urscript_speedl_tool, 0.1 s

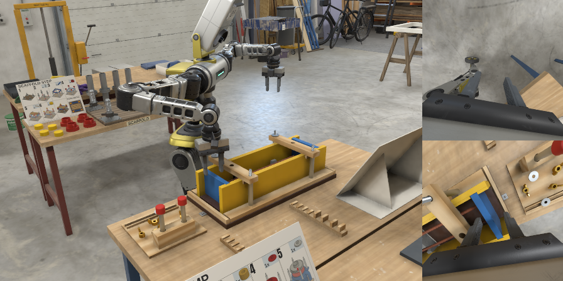R -22 633 1235, 1 100 0, -94 1 -35, 48. L 305 573 2038, 0 100 0, 88 0 -47, 50. Base. Camera 1604, -2 39 92, 100 5 0

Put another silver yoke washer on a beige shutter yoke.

speedl(in_tool([0.091, 0.246, 0.089, 0.00, 0.00, 0.00]), a=5) # right
rq_move(144) # right
speedl(in_tool([0.000, 0.000, 0.000, 0.00, 0.00, 0.00]), a=5) # left
rq_move(138) # left
set_base([0.000, 0.000, 0.00])
